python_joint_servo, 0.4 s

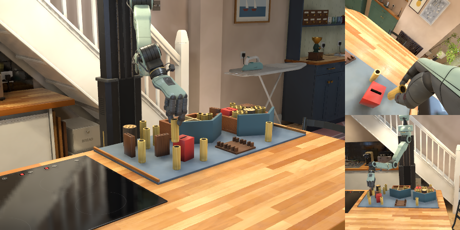R joints 38 40 68 20 -77 -32, 699 -381 1107, 1 -1 -100, 100 -9 1, 12, tips 20 34 149, 21 76 150, 8 53 81, -13 49 72. Torso joints 831. Base. Camera 1713 -1405 1494, -69 68 -25, 71 71 0
arm.servo_j([0.666, 0.706, 1.195, 0.343, -1.343, -0.559])
arm.gripper.move(0.012)
arm.move_thumb(0.020, 0.034, 0.149)
arm.move_index(0.021, 0.076, 0.150)
arm.move_middle(0.008, 0.053, 0.081)
arm.move_ring(-0.013, 0.049, 0.072)
torso.move(0.831)
base.move(0.000, 0.000, 0.000)

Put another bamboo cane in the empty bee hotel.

arm.servo_j([0.646, 0.655, 1.389, 0.373, -1.509, -0.573])
arm.gripper.move(0.000)
arm.move_thumb(0.020, 0.039, 0.148)
arm.move_index(0.022, 0.071, 0.149)
arm.move_ring(-0.013, 0.050, 0.072)
